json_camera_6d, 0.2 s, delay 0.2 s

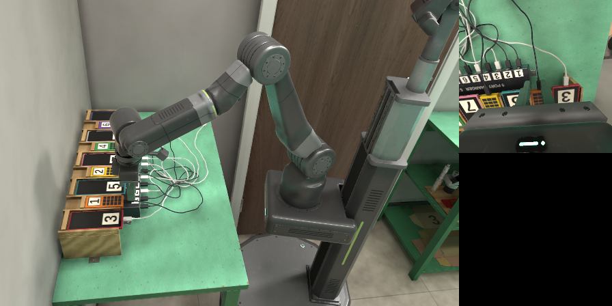R -275 111 1063, -11 79 60, 13 61 -78, 21. Camera 895, 11 -79 -61
{"arm": {"position": [-0.275, 0.111, 1.063], "rotation": [0.985, 0.008, 0.174, 0.133, 0.614, -0.778], "gripper": 0.021}}

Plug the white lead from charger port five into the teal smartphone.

{"arm": {"position": [-0.243, 0.055, 1.141], "rotation": [0.975, 0.204, -0.094, -0.197, 0.577, -0.793], "gripper": 0.021}}
